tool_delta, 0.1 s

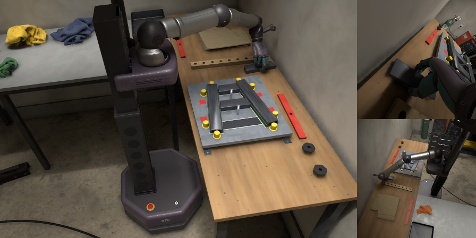R 412 940 1374, -1 100 0, 23 0 -97, 48, tips 15 15 125, 24 78 126, 6 78 126, -10 40 66, -22 39 59. Base. Camera 1804, -4 70 72, 100 6 0

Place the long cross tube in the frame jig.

R500499500500500500485t500507499i500496500m500496499r500500499l500500500 B500500500
